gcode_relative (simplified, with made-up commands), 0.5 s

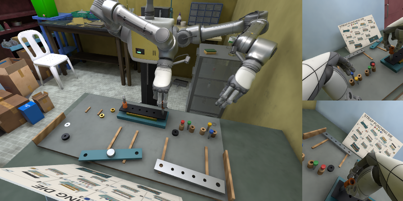R 610 228 123, 0 1 -100, 100 0 0, 12, tips 16 36 134, 26 66 135, 7 63 135, -12 47 60. L 550 460 152, 0 -34 -94, -99 16 -6, 65, tips 12 -10 134, 26 -91 136, 7 -91 135, -10 -43 71. Base. Camera 1085 298 517, -75 -20 -63, -27 96 2

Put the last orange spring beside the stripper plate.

T1 G91 G1 X-0.1 Y0.2 Z-39.9 A0.0 B0.0 C0.0 S0.0
T1 M100 (thumb) -0.9 -0.9 0.6
T1 M100 (middle) -0.6 -1.2 -0.3
T2 G91 G1 X0.0 Y0.0 Z0.0 A0.0 B0.0 C0.0 S65.2
